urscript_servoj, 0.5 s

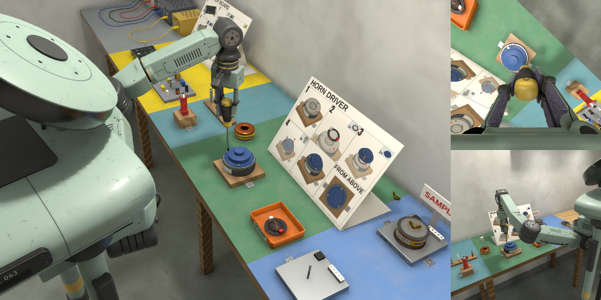R joints -71 108 72 86 73 108 136, 700 220 233, 0 0 -100, -39 92 0, 31. Torso joints 617. Base. Camera -5 -594 924, 51 60 -62, 76 -65 0
servoj([-1.2337, 1.8847, 1.2611, 1.4990, 1.2662, 1.8843, 2.3731])
rq_move(190)
set_torso([0.617])
set_base([0.000, 0.000, 0.0000])

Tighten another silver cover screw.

servoj([-1.2530, 1.9929, 1.3629, 1.4932, 1.1583, 1.7931, 1.3194])
rq_move(254)
set_torso([0.616])
set_base([0.000, 0.000, -0.0004])
